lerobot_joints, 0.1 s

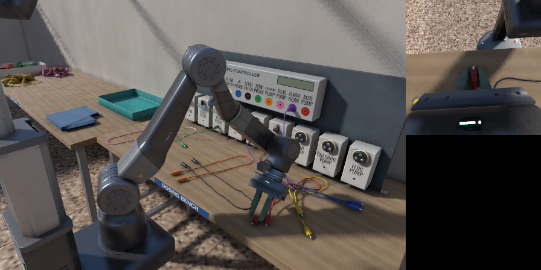R joints 28 43 88 -17 81 158, 355 -300 30, -57 -2 -82, -3 100 0, 24. Torso joints 395. Base. Camera -241 -637 615, 65 63 -43, 70 -71 1
{"j1.pos": 28.0, "j2.pos": 43.2, "j3.pos": 87.7, "j4.pos": -16.9, "j5.pos": 80.7, "j6.pos": 157.7, "grip.pos": 22, "t1.pos": 395.0, "forward.pos": 0.0, "left.pos": 0.0, "turn_left.pos": 0.0}

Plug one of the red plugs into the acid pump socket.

{"j1.pos": 28.4, "j2.pos": 43.6, "j3.pos": 89.6, "j4.pos": -17.5, "j5.pos": 78.4, "j6.pos": 157.7, "grip.pos": 22, "t1.pos": 395.0, "forward.pos": 0.0, "left.pos": 0.0, "turn_left.pos": 0.0}
